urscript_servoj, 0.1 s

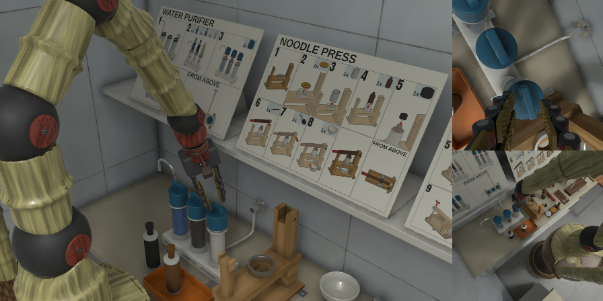R joints -23 -3 39 110 -16 18 -35, 497 172 269, 29 3 -96, 91 -31 27, 32. Torso joints 344. Camera -119 -680 992, 54 69 -48, 79 -61 -1
servoj([-0.4001, -0.0591, 0.6805, 1.9284, -0.2812, 0.3188, -0.6063])
rq_move(194)
set_torso([0.344])

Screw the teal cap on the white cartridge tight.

servoj([-0.3996, -0.0148, 0.6938, 1.9111, -0.3407, 0.2829, -0.7398])
rq_move(230)
